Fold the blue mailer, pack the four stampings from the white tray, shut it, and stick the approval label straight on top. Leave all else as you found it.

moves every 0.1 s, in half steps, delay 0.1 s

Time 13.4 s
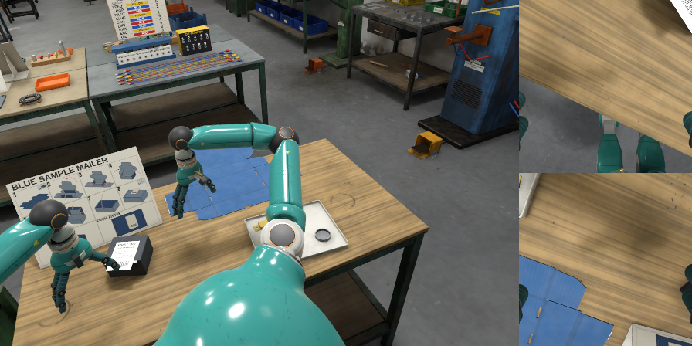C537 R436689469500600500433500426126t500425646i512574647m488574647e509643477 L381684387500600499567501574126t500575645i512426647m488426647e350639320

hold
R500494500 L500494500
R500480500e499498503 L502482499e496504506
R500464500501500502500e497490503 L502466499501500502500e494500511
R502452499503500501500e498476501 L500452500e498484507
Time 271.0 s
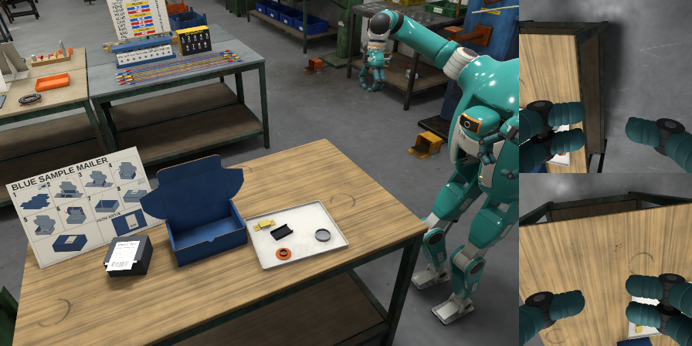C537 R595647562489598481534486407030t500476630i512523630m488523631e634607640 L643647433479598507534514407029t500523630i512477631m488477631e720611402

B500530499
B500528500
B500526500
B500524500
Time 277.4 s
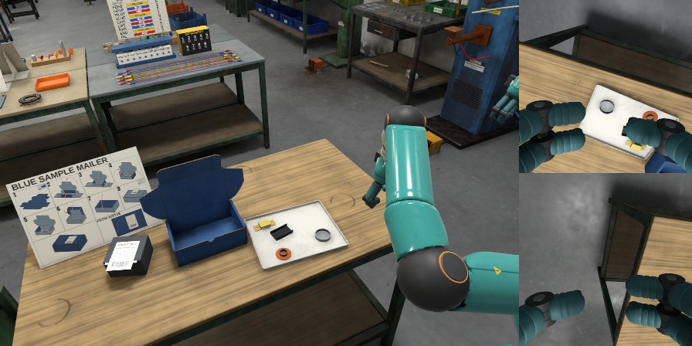C537 R678647492479598506418486445030t500476630i512523630m488523631e762607472 L564648414502598522418514445029t500523630i512477631m488477631e551611331

B501525469
B501523471
B501522473
B501521475
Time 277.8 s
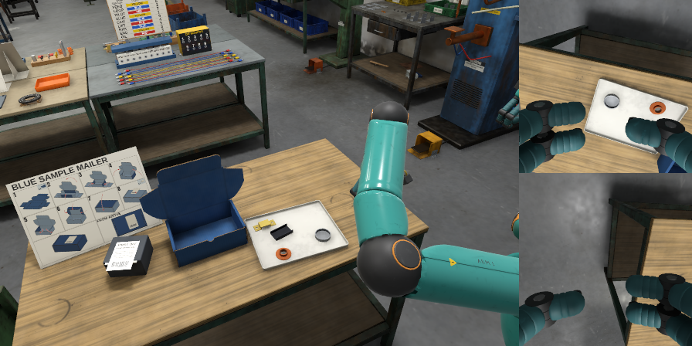C537 R680647487480598508414486452030t500476630i512523630m488523631e762607462 L560647419503598521414513452029t500523630i512477631m488477631e542611335

B501519477
B501517479
B501515481
B500513484
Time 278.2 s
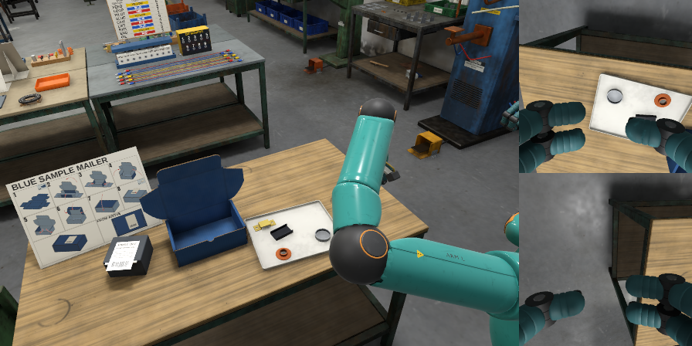C537 R681647482480598510410486458030t500476630i512523630m488523631e761607451 L557647423505598521410514458029t500523630i512477631m488477631e532611341

B500511486
B500509489
B500507491
B500505493
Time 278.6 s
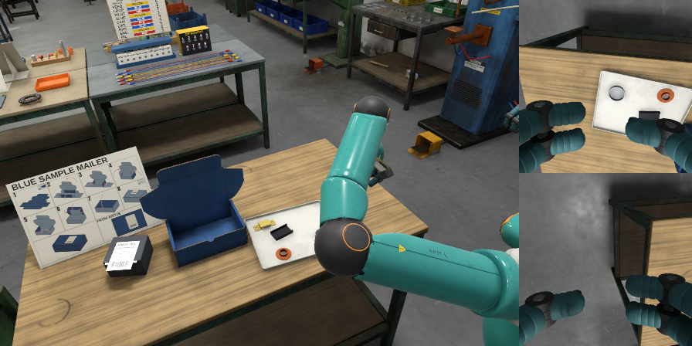C537 R682647480481598510409486461030t500476630i512523630m488523631e761607445 L555647425506598521409514461029t500523630i512477631m488477631e527611345

B501503496
hold
B500502500
B500504500
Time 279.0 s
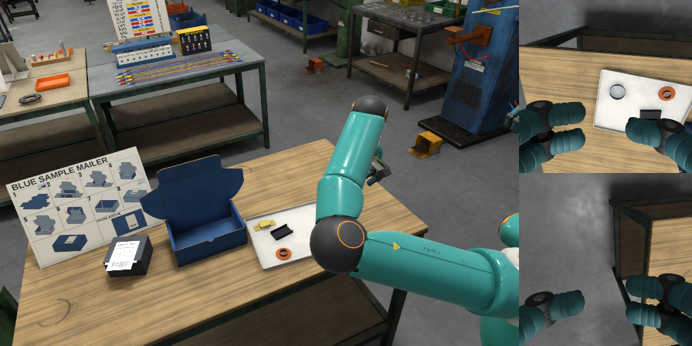C537 R682647479481598510408486462030t500476630i512523630m488523631e760607443 L555647426506598521408513462029t500523630i512477631m488477631e525611346

B501506500
B502509500
B502511500
B502514500
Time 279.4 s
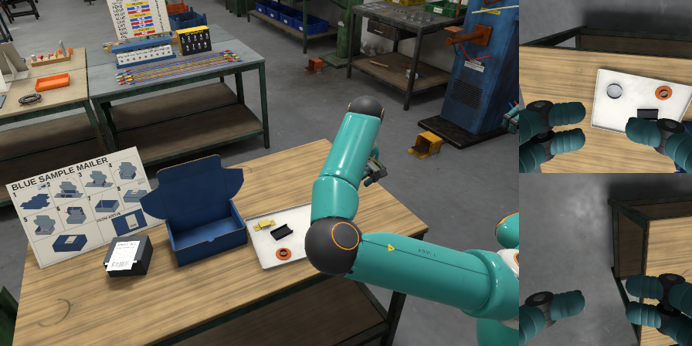C537 R679647479481598510408486462030t500476630i512523630m488523631e758607442 L552647425506598521408513462029t500523630i512477631m488477631e523611346

B503516500
B503519499
B503521499
B504523500
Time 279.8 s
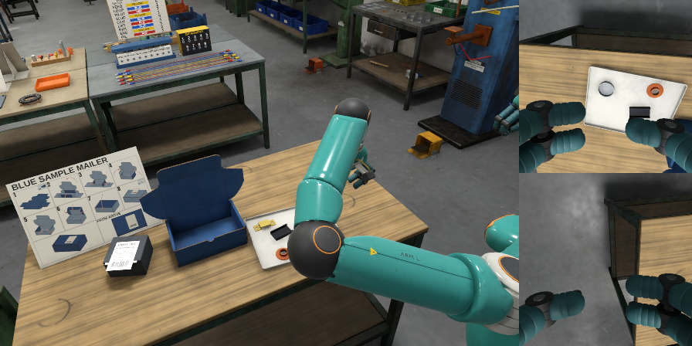C537 R672647477481598510408486463030t500476630i512523630m488523631e751607440 L544647423506598521408513462029t500523630i512477631m488477631e516611344

B505525501
B505527500
B505529500
B505531500
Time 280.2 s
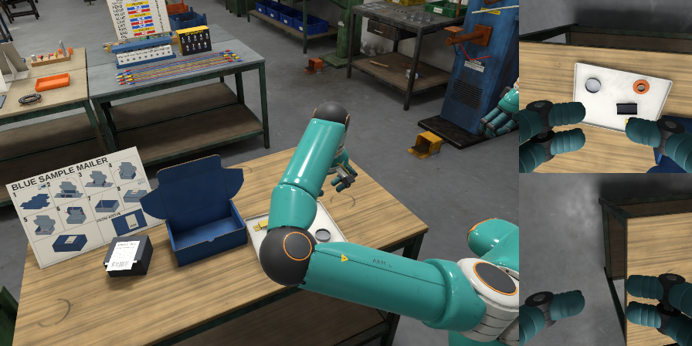C537 R661647474481598510408486463030t500476630i512523630m488523631e740607438 L533647421506598521408513462029t500523630i512477631m488477631e505611342

B505532500
B505533500
B506535500
B507536500
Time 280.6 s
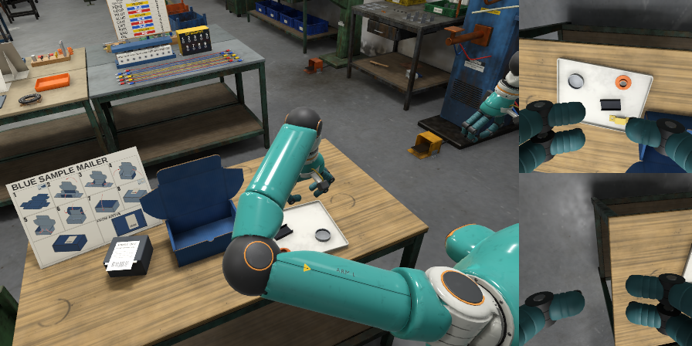C537 R646647471481598510408486462030t500476630i512523630m488523631e726607435 L518647417506598521408513462029t500523630i512477631m488477631e491611338

B507537500
B506538500
B506538500
B506539500
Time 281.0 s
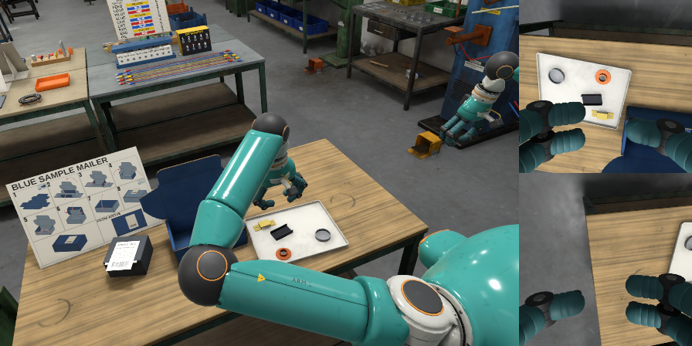C537 R630647467481598510408486462030t500476630i512523630m488523631e709607431 L502648414506598521408513462029t500523630i512477631m488477631e475611335

B507539500
B507539500
B507539500
B507539500
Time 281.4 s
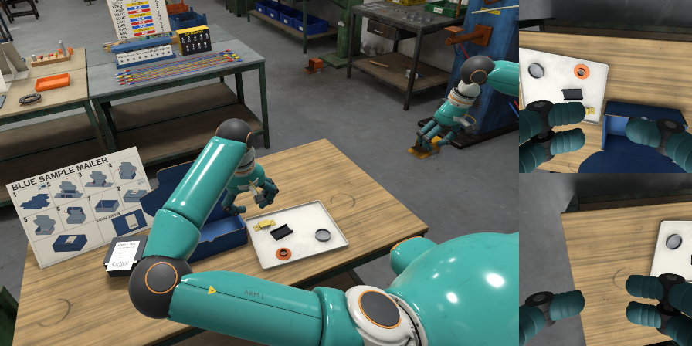C537 R612647463481598510408486462030t500476630i512523630m488523631e692607427 L484648410506598521408514462029t500523630i512477631m488477631e457611331

B506538500
B506538500
B506537500
B506536499
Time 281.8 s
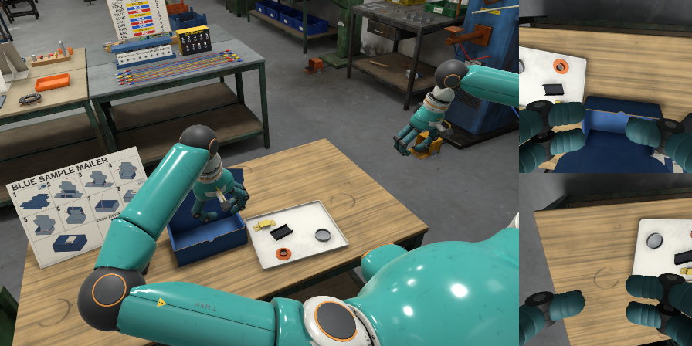C537 R594647458481598510408486462030t500476630i512523630m488523631e671607422 L466647405506598521408514462029t500523630i512477631m488477631e436611326

B506535499
B506534500
B506532501
B506530500
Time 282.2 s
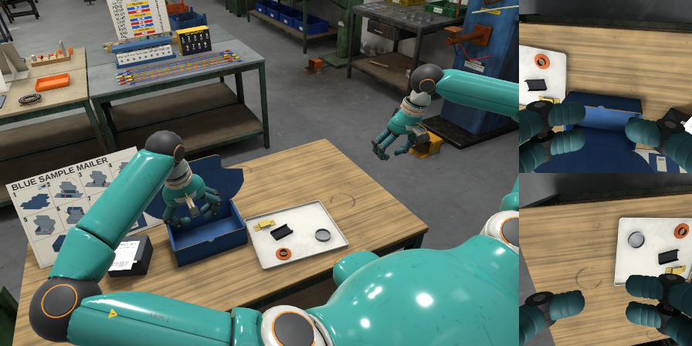C537 R580647455481598510408486463030t500476630i512523630m488523631e660607419 L452647402506598521408514462029t500523630i512477631m488477631e425611323

B505529500
B504527500
B504525500
B504523500
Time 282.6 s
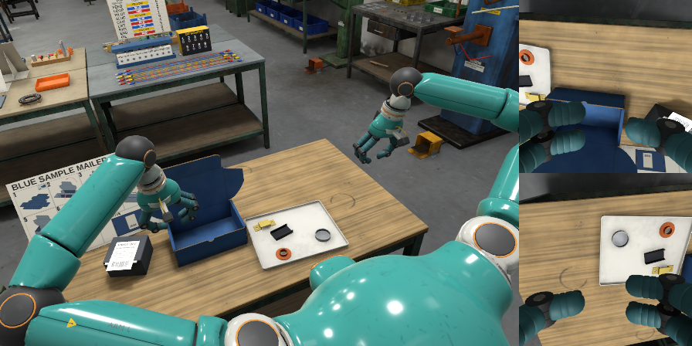C537 R568647453481598510408486463030t500476630i512523630m488523631e647607416 L440648399506598521408514462029t500523630i512477631m488477631e412611320

B504521500
B503519500
B503516500
B502514500
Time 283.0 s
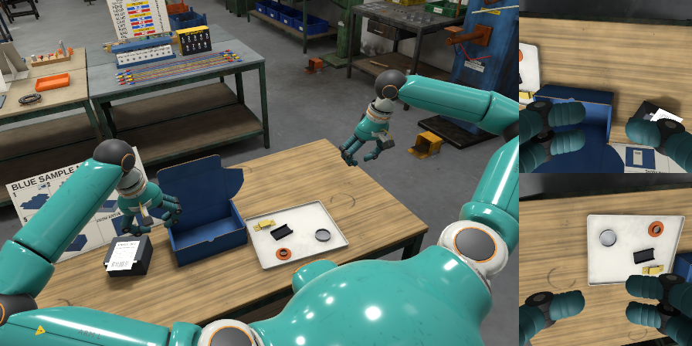C537 R559647451481598510408486463030t500476630i512523630m488523631e638607414 L431648397506598521408514462029t500523630i512477631m488477631e403611318

B502511500
B502509500
B501506500
B500504500
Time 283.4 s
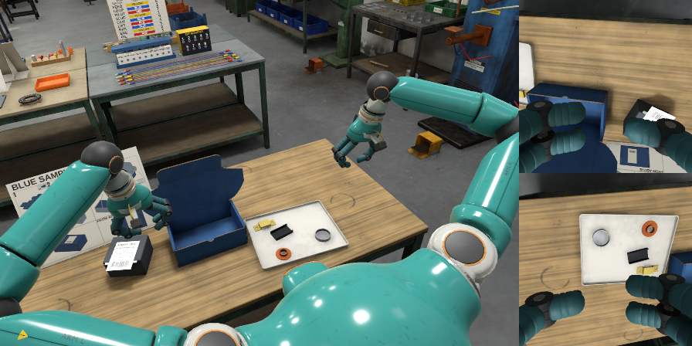C537 R554647450481598510408486463030t500476630i512523630m488523631e632607413 L426648396506598521408514462029t500523630i512477631m488477631e397611317

hold
hold
hold
hold
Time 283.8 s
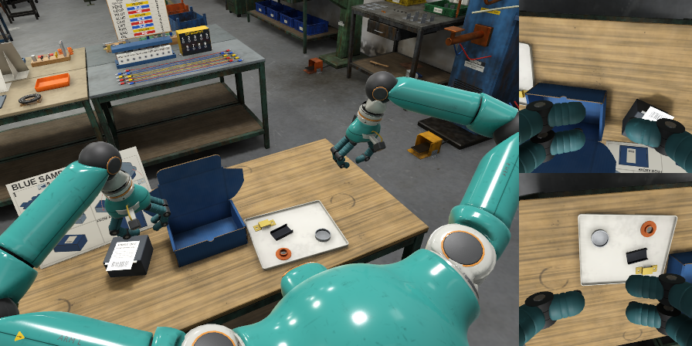C537 R554647449481598511408486463030t500476630i512523630m488523631e631607413 L426647396506598521408514462029t500523630i512477631m488477631e397611317

hold
hold
hold
B504504500
B509511500
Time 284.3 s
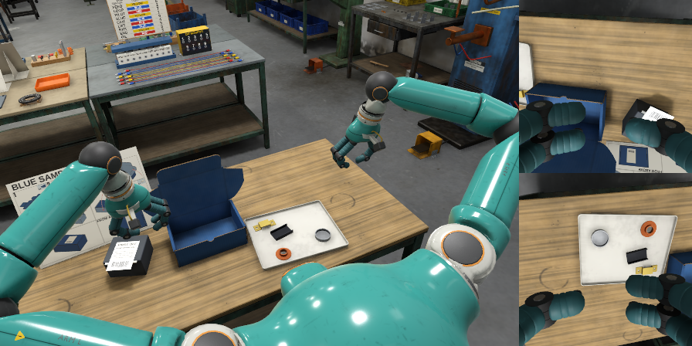C537 R554647449481598511408486463030t500476630i512523630m488523631e631607413 L426647396506598521408513462029t500523630i512477631m488477631e397611317

B514518500
B519524500
B523528500
B525531500
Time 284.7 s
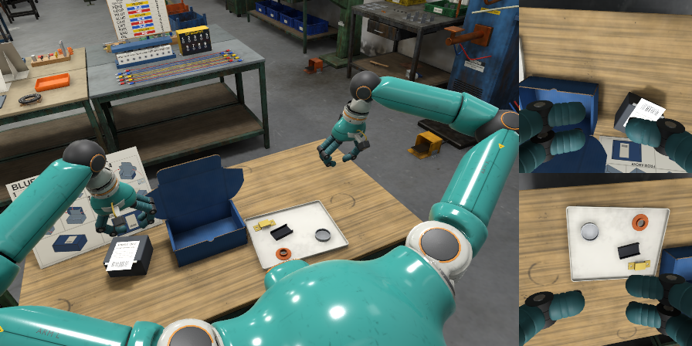C537 R543647452481598511408486463030t500476630i512523630m488523631e623607415 L415647399506598521408513462029t500523630i512477631m488477631e388611319

B526533500
B527533500
B526532500
B523529500
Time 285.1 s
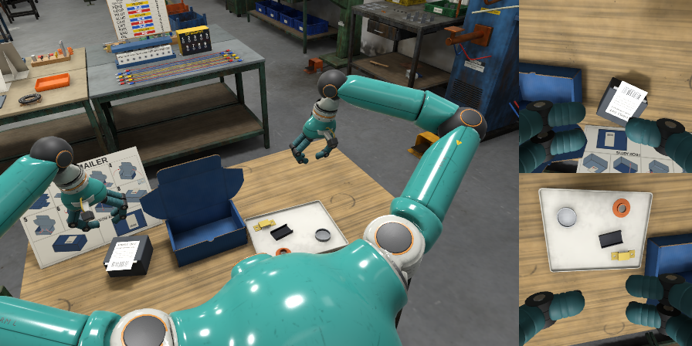C537 R525647458481598511408486463030t500476630i512523630m488523631e605607420 L397647404506598521408514462029t500523630i512477631m488477631e370611324

B520525500
B517520500
B512514500
B506508500
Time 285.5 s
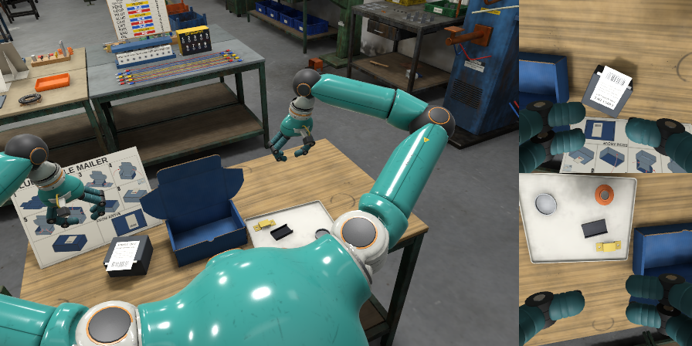C537 R512647462481598511408486463030t500476630i512523630m488523631e591607425 L384648408506598521408514462029t500523630i512477631m488477631e356611329

hold
hold
hold
hold
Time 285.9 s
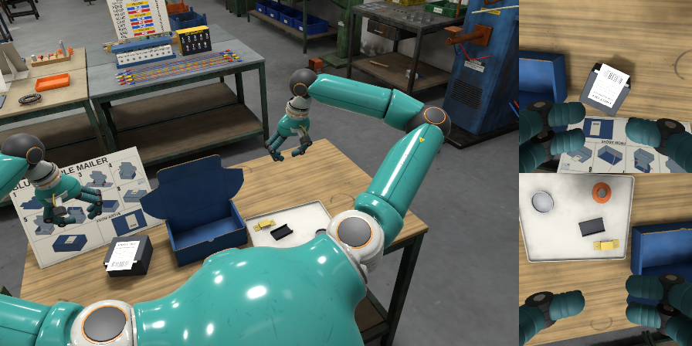C537 R511647462481598511408486463030t500476630i512523630m488523631e588607425 L383647408506598521408514462029t500523630i512477631m488477631e353611329

hold
hold
hold
hold
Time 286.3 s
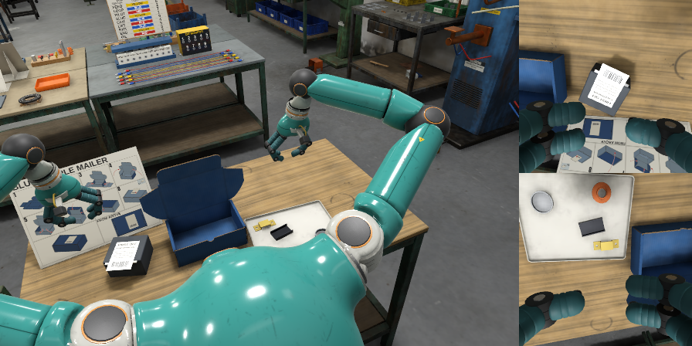C537 R511647462481598510408486463030t500476630i512523630m488523631e588607425 L383648409506598521408514462029t500523630i512477631m488477631e353611329

hold
hold
R495558482496504495500t500498499i500503500m500503500
R493616464494508490500
R491636459491510488500t500498500
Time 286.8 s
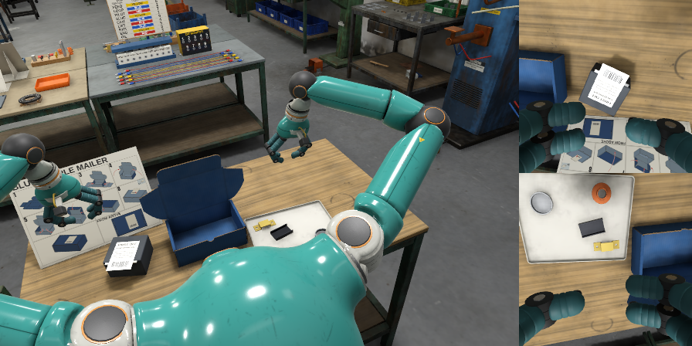C537 R510656459484598509407488465031t500475629i512524630m488524631e588610427 L383647409506598521408514462029t500523630i512477631m488477631e353611329

R491632461491510488500e485526523
R493634460491510488500
R492634458493510488500
R491634461493510488500
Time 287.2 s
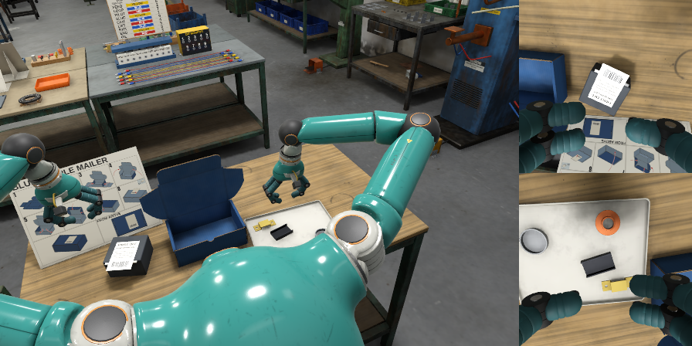C537 R509682451492600505404494472035t500474630i512526630m488525631e586615431 L383647409506598521408514462029t500523630i512477631m488477631e354611329

R492626467494508490500e463550538
R496606478496506495500e470544529
R498580490e483538517
R501544497
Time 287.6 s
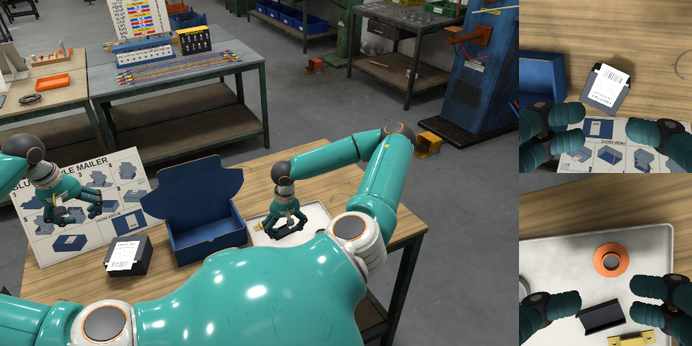C537 R507710444500600500402500478035t500474630i512526630m488525631e578626439 L383647409506598521408514462029t500523630i512477631m488477631e353611329

R500512500500500500500
hold
hold
hold
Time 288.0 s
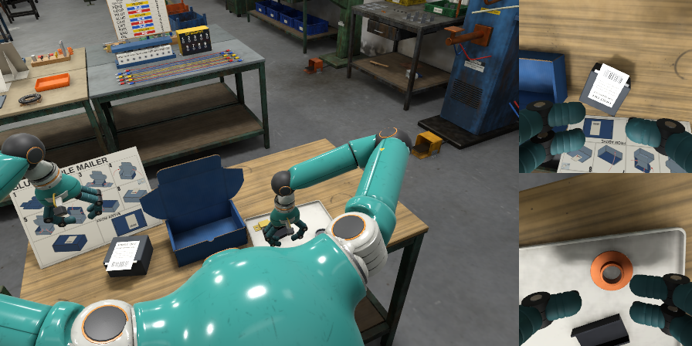C537 R507715444500600500402500478035t500474630i512526630m488525631e577629440 L383647409506598521408513462029t500523630i512477631m488477631e353611329

hold
R501500502
R500502504
hold
hold
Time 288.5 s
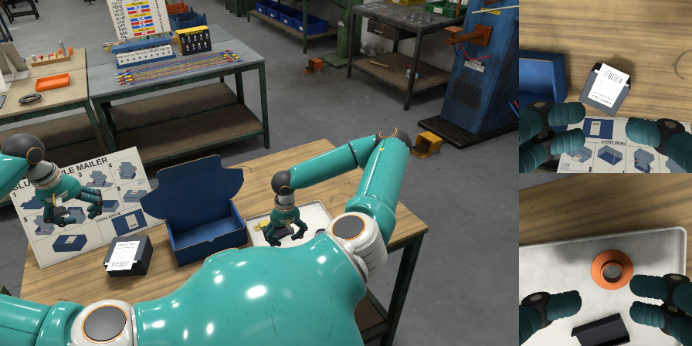C537 R507715444500600500402500478035t500474630i512526630m488525631e577629440 L383647409506598521408514462029t500523630i512477631m488477631e353611329

R498506501
R494534502
R491562504
R491562504
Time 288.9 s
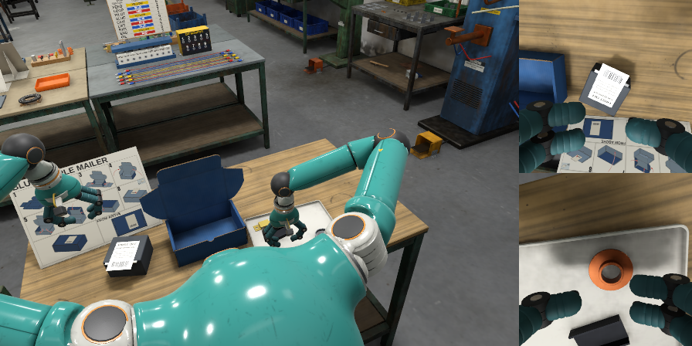C537 R507719444500600500402500478035t500474630i512526630m488525631e575631441 L383647408506598521408514462029t500523630i512477631m488477631e353611329

R496548501
R500534500
R499524498
R500512500
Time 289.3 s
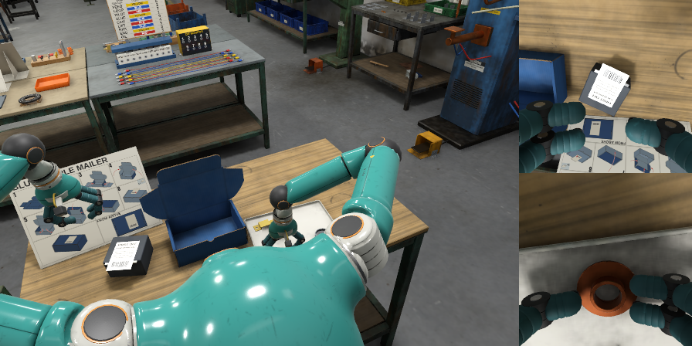C537 R505730445500600500402500478035t500474630i512526630m488525631e572638443 L383647409506598521408513462029t500523630i512477631m488477631e353611329

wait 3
Rt500499500
R500500500i500500501
hold
hold
Rt500505501i500496501m500496501
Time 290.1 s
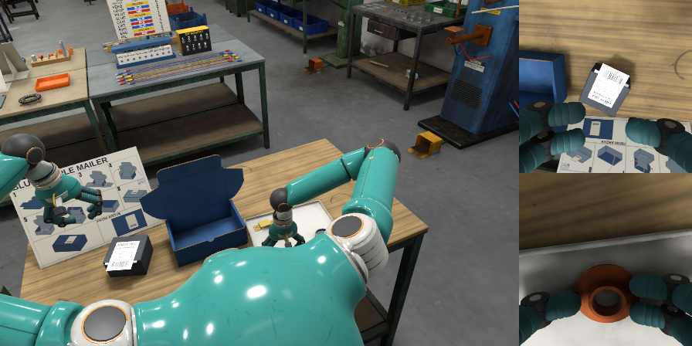C537 R505731445500600500402500478035t500473629i512525630m488525630e572639443 L383648409506598521408514462029t500523630i512477631m488477631e353611329

Rt500505500i500495500m500495500
Rt500505500i500495500m500495500
Rt500503500i500495500m500501500
Rt500502500i500495500m500502500
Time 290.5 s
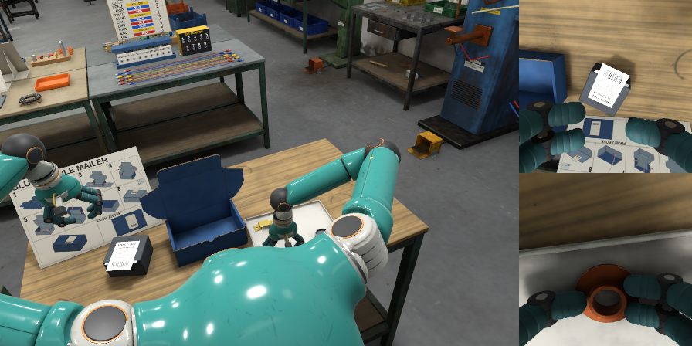C537 R505731445500600500402500478026t500478629i512521631m488521631e572638443 L383647409506598521408514462029t500523630i512477631m488477631e353611329

Rt500502500i500495500
Rt500503500i500495500
Rt500504500i500501500
Rt500500499i500499499m500499499
Rt500501498i500497498m500497499
Rt500502498i500494498m500495499
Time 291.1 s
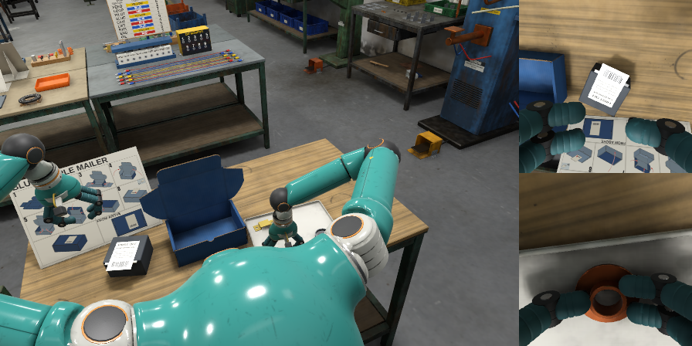C537 R505731445500600500402500478023t500481630i512518631m488523630e572638443 L383647409506598521408514462029t500523630i512477631m488477631e353611329

Rt500503498i500495498m500496499
Rt500504498m500497499
Ri500495498m500498499
Rt500504499
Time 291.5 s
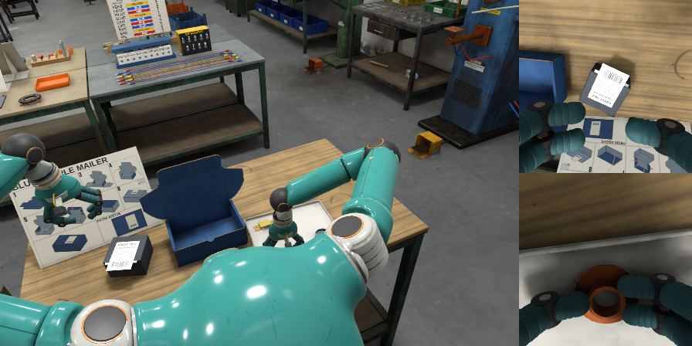C537 R505731445500600500402500478021t500480629i512517630m488519629e572638443 L383647409506598521408514462029t500523630i512477631m488477631e353611329

R500496500
R500490500t500504499m500498500
R500478500t500504499i500494498
R500468500
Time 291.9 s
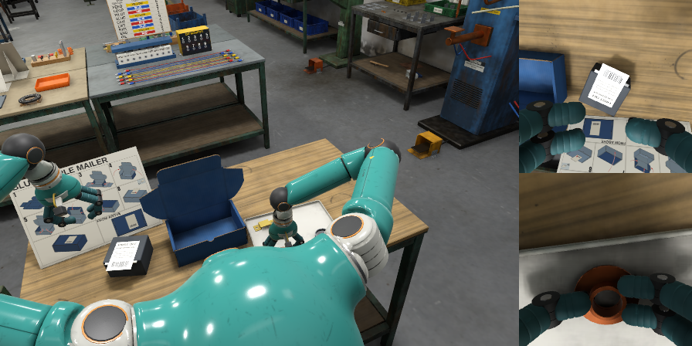C537 R505730445500600500402500478020t500481629i512517631m488519629e572638443 L383647409506598521408514462029t500523630i512477631m488477631e353611329

R500454500e507468495
R500446500e506464493
R500464500
hold
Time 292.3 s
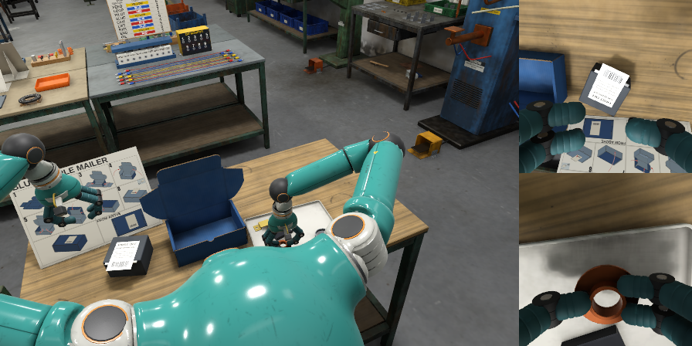C537 R505721445500600500402500478020t500481629i512517631m488519630e574632442 L383647409506598521408514462029t500523630i512477631m488477631e353611329

hold
hold
R489448504
R471404507503498501500
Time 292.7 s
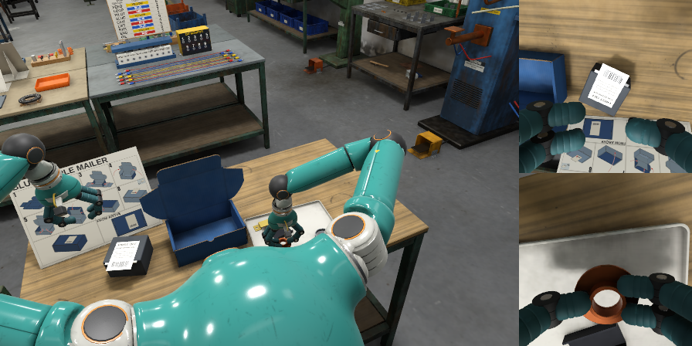C537 R505720445500600500402500478020t500481629i512517631m488519630e574631442 L383648409506598521408513462029t500523630i512477631m488477631e353611329

R434424517503494501500t500505498i500494497m500497498
R397468527503490501500
R378492534504488500500e386506537
R377500536507488502500e382508528
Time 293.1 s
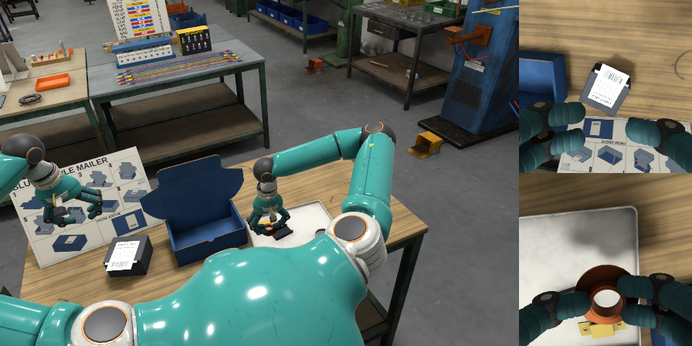C537 R491705448499600502403499474020t500481629i512517631m488519630e564626445 L383647408506598521408513462029t500523630i512477631m488477631e353611329

R376502535508488503500e385512518
R381502531508488503500
R399502528505490502500
R423502523505492502500
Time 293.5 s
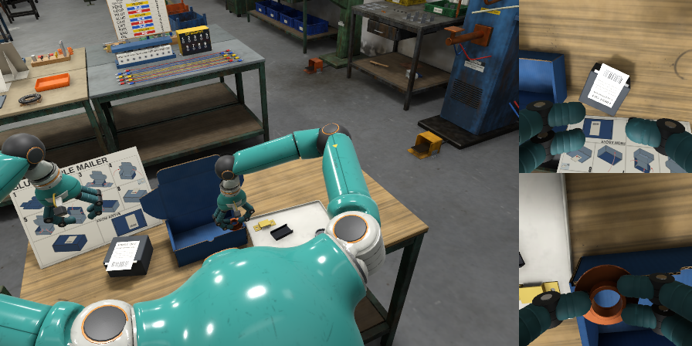C537 R461705457498600506407500464020t500481629i512517631m488519630e533630450 L383647409506598521408513462029t500523630i512477631m488477631e353611329

R457502512
hold
R501500502
hold
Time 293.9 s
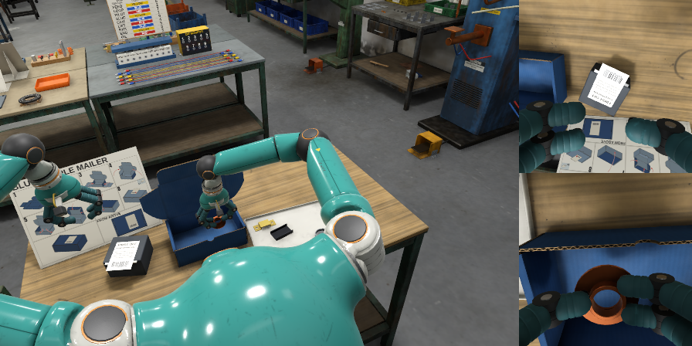C537 R453706459497600508408500462020t500481629i512517631m488519630e528631449 L383647409506598521408513462029t500523630i512477631m488477631e353611329

R501508502
R497548503495500498500
R496588506490500495500
R495594504490500495500e473556497
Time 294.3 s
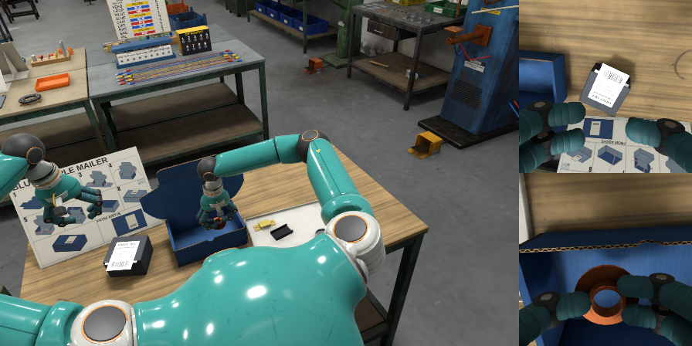C537 R453710459497600506408500462020t500481629i512517631m488519630e527634449 L383647408506598521408514462029t500523630i512477631m488477631e353611329

R495576504493500498500e478542493
R499556503e487534494
R500540500500500500500e492526497
R499532498e493520498
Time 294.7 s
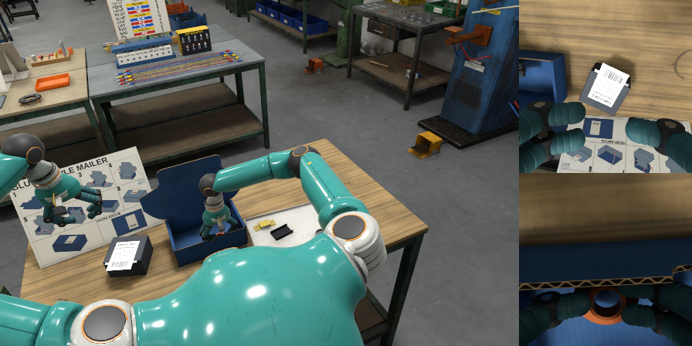C537 R452727460500600500408500462020t500481629i512517631m488519630e523644448 L383647409506598521408514462029t500523630i512477631m488477631e353611329

R501522502500500500500e496512500
R501510502
hold
hold
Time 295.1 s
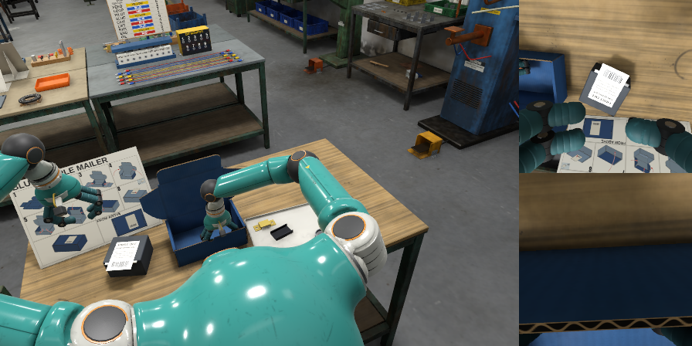C537 R452732460500600500408500462020t500481629i512517630m488519629e522647448 L383647408506598521408514462029t500523630i512477631m488477631e353611329

hold
Rt500503499i500495498m500498499
Rt500501500i500498500m500499500
Rt500499500i500501500m500501500
Rt500498500i500502500m500502500
Rt500496500i500504500m500504500
Rt500495501i500505501m500505500
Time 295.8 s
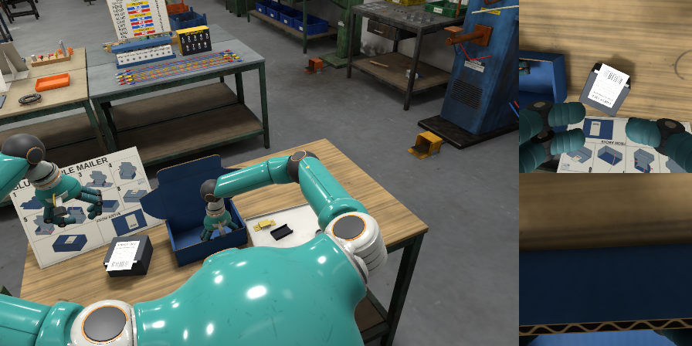C537 R452732460500600500408500462021t500480628i512517630m488519629e522647448 L383648409506598521408514462029t500523630i512477631m488477631e353611329

Rt500494502i500508502m500505501
Rt500494502i500509502
Ri500509502
Rt500495502m500502501
